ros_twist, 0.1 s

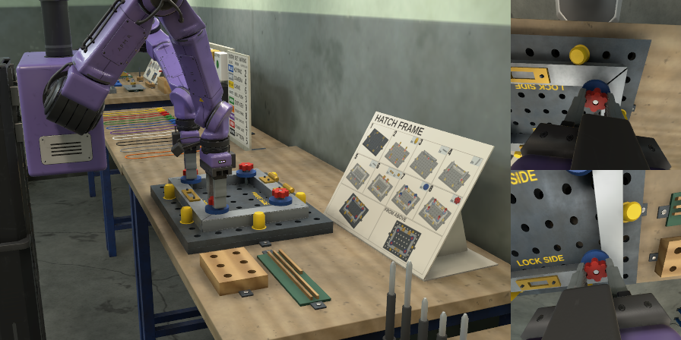R 377 -174 907, 1 1 -100, 9 -100 0, 37. L 368 90 906, 0 0 -100, 11 99 0, 37. Base. Camera 50 -1551 1384, 28 92 -27, 95 -30 -1

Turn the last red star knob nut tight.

right_twist: {linear: {x: 0.000, y: 0.000, z: 0.000}, angular: {x: 0.00, y: 0.00, z: -1.34}}
right_gripper: {position: 0.028}
left_twist: {linear: {x: 0.000, y: 0.000, z: 0.000}, angular: {x: 0.00, y: 0.00, z: -2.05}}
left_gripper: {position: 0.028}
cmd_vel: {linear: {x: 0.000, y: 0.000}, angular: {z: 0.00}}
